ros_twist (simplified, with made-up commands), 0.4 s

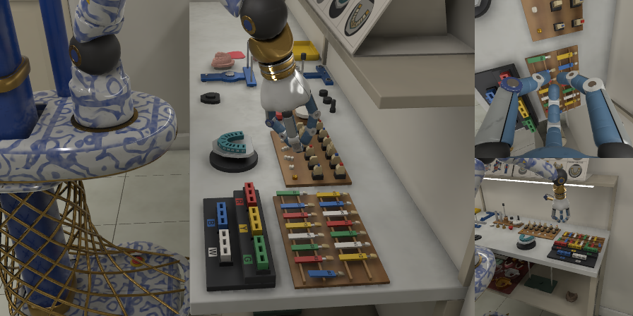R 468 -322 140, 29 7 -95, 74 -65 18, 11, tips 0 -14 146, 11 7 146, -11 7 146. Base. Camera 285 -1126 596, 8 85 -52, 100 -8 0

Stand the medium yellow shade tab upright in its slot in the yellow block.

twist: {linear: {x: 0.128, y: -0.227, z: -0.121}, angular: {x: 0.08, y: -0.20, z: -0.55}}
gripper: {position: 0.014}
thumb: {thumb_x: 0.000, thumb_y: 0.000, thumb_z: 0.000}
index: {index_x: 0.000, index_y: 0.000, index_z: 0.000}
middle: {middle_x: 0.000, middle_y: 0.000, middle_z: 0.000}
cmd_vel: {linear: {x: 0.000, y: 0.000}, angular: {z: 0.000}}
